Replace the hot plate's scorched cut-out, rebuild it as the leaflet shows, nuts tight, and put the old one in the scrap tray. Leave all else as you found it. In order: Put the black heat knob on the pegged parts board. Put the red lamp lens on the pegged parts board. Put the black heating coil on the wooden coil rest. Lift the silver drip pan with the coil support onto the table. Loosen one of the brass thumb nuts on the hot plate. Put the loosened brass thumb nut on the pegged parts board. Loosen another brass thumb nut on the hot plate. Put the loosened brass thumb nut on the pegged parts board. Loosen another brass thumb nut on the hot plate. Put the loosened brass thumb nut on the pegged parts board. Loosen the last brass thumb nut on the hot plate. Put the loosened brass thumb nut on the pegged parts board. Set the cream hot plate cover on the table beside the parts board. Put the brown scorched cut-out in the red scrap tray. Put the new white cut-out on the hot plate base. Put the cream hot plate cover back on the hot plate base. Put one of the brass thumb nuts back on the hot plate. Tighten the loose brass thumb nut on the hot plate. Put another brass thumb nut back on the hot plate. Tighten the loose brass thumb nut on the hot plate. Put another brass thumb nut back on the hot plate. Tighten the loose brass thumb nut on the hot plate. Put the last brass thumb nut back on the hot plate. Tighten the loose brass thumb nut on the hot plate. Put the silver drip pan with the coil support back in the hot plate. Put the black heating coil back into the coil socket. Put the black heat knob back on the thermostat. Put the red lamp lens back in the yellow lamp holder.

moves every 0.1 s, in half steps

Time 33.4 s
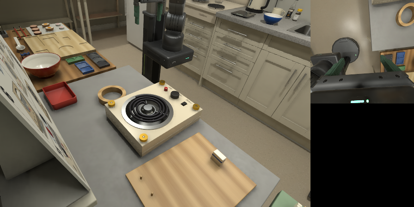C540 R499564467500600500421500439110e537479547

R501500502
B501501498
B503502493
R503498500 B506504486
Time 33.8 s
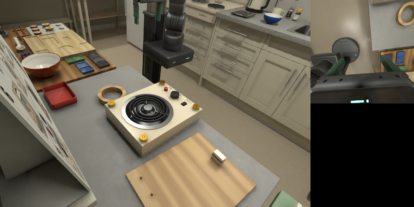C540 R498564468500600500420500440110e538479547

B509506479
B513508472
B516509465
B518511458
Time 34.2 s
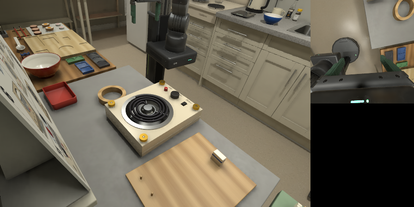C540 R495564469500600500415500448110e541479545

B521513452
B524514447
B526515442
B528517436
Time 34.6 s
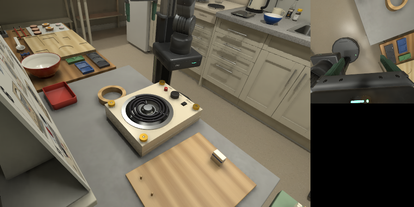C540 R489564471500600500407500462110e547479539

B531518431
B533519428
B534519424
B535520421
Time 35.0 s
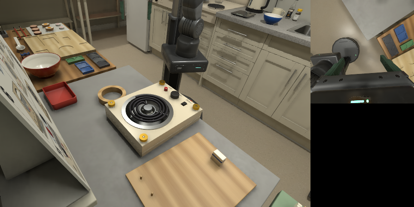C540 R484564475500600500402500481110e554480530

B537520419
B538521417
B538521415
B538522415
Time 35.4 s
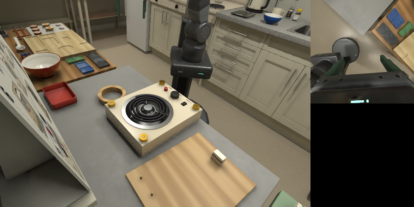C540 R477564483500600500400500509110e559480517

B539521415
B539521416
B538521417
B536521418
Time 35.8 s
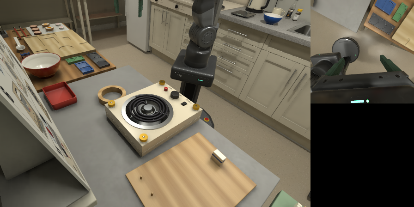C540 R473564490500600500405500531110e561480504

B535520421
B534519424
B533518427
B531518431
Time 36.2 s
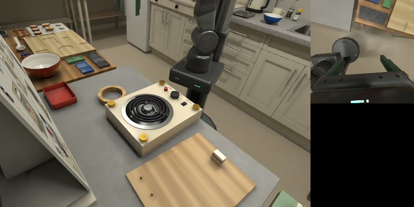C540 R471564500500600500416500554110e560480492

B529517436
B526516441
B524514447
B521512453
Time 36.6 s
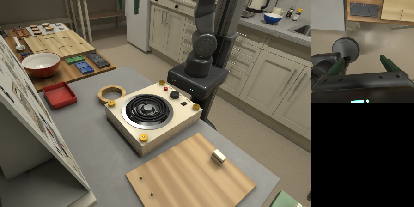C540 R471564506500600500426500567110e557480482

B518511458
B515510464
B513508472
B510506479
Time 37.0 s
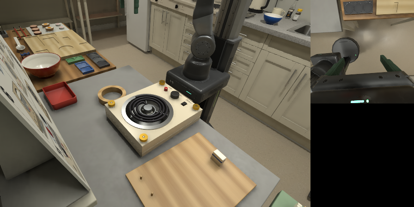C540 R472564509500600500433500574110e555479477

B506504485
B503502492
hold
hold
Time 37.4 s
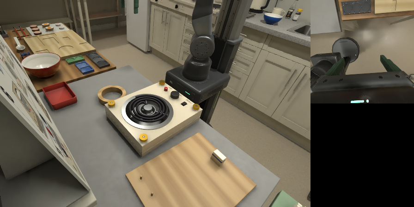C540 R472564510500600500435500576110e554479476

R502494499
R504472492
R511450480500500500460
R526460447500500500460
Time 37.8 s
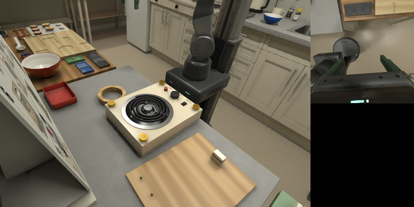C540 R473557507500600500435500576110e557479475

R540484415500500500460
R547496400500500500460
R547498400500500500466
R547500400
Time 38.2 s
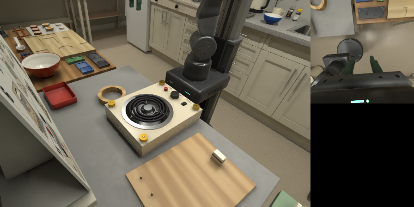C540 R483556487500600501435499576046e571479473

R548500398
R548500398
R547500400
R547502400
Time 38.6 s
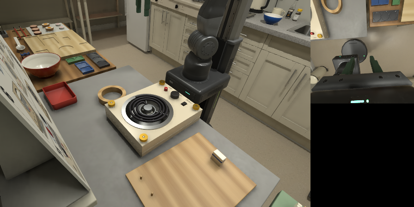C540 R492556468500600501435499576046e582480477

R546502399
R546500399
R546500399
R546500399
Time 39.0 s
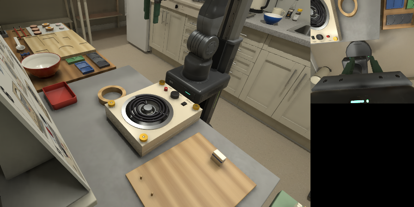C540 R503556444500600501435499576046e584480484

R546500399497502500500
R545500397
R545500397
R545500397
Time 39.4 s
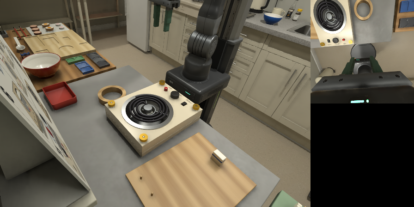C540 R513556422499600501436499576046e578480486

R546502399
R546500399
R546500399
R546504399
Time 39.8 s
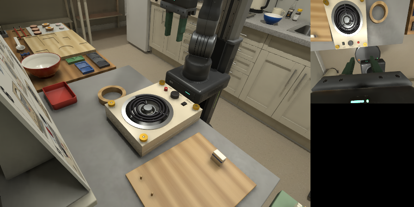C540 R523556401499600501436499576046e571479479

R542512404
R533538422
R522564448
R511580475
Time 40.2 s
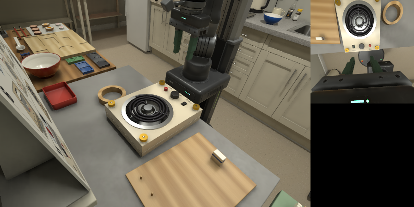C540 R529564387499600501435499576046e566479467

R503588493
R500592500
R498592501
R500590500
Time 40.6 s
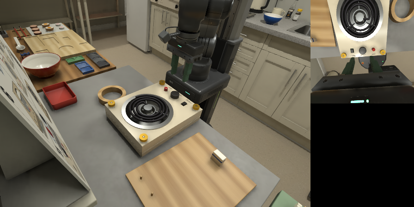C540 R529586386500600500436500576046e564480458

R500582500
R500552503
R500518503
hold
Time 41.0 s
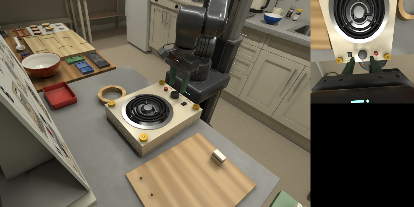C540 R529595386500600500436500576046e563481452

hold
hold
hold
R498498501
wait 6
R498516501
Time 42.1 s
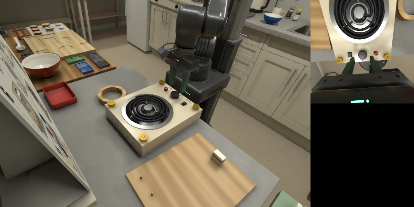C540 R529595386500600500436500576046e563481452

R498532501
R498540501
R498538501
R498526501
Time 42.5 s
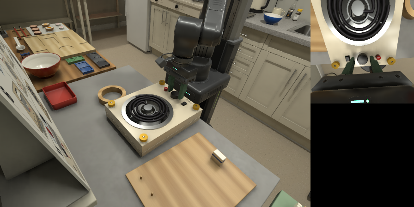C540 R529604386500600500436500576046e561482446

R498512501
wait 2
R500500503500500500460
R501500502500500500460
R501498502500500500460
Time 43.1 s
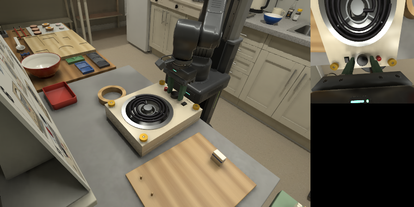C540 R529605386500600500436500576046e561482445

hold
hold
R498500501500502500467
hold
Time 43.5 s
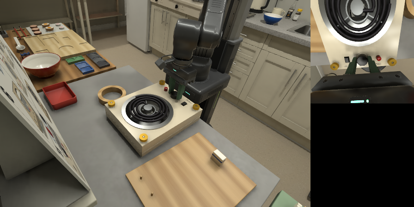C540 R529604386500600500436500577033e561482445

R501500502500500500500
R501500502
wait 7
R500502503
hold
hold
R500474500
R504448492
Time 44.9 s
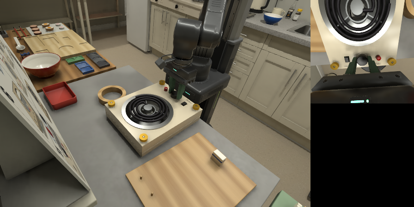C540 R529603386500600500436500577033e561482446

R521452461500502500500
R538476429500504500500
R546494409500504500500
R546498406499504498500
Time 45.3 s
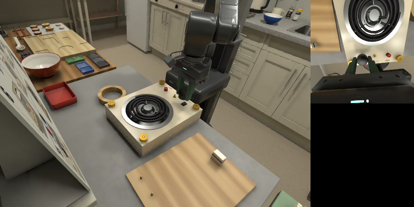C540 R535596373499600500438499578033e563483442

R546498406499506498500
R546500406499506498500
R547510410500504500500
R541522419500504500500
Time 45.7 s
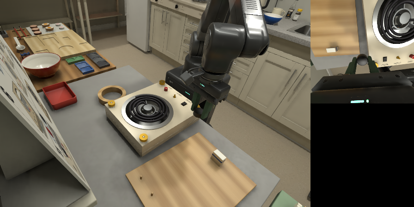C540 R544596355500600501441499580033e566489427

R527548444
R515572472497502500500
R504584492
R501580502
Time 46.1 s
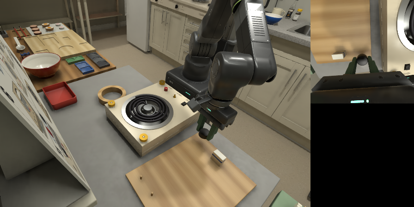C540 R549611344500600501442499582033e567495415

R500552503
R500520503499500498514
R500502503500500500511
R500502503500500500500
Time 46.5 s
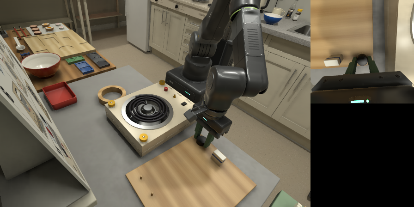C540 R549618344500600500442500582033e567498411

hold
hold
hold
hold
hold
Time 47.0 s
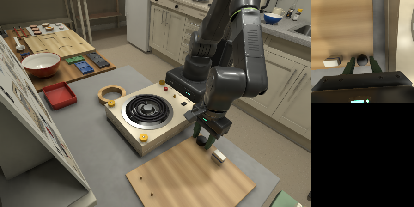C540 R549618344500600500442500582044e567498411

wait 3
R500498503
hold
hold
R500460503
R500424503
R499408506
